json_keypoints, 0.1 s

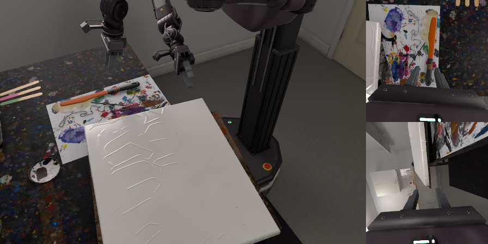R 342 83 70, 13 96 -26, -4 -26 -97, 44. L 590 -49 132, 24 -2 -97, -7 -100 0, 38. Camera 752 858 763, -30 -62 -72, -90 45 -1
{"right": {"points": [325.9, -32.3, 101.1, 343.1, 90.8, 100.9, 340.6, 74.3, 39.0]}, "left": {"points": [560.9, -46.8, 248.1, 587.6, -78.2, 131.7, 591.9, -20.3, 131.6]}}

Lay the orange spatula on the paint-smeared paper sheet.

{"done": true}
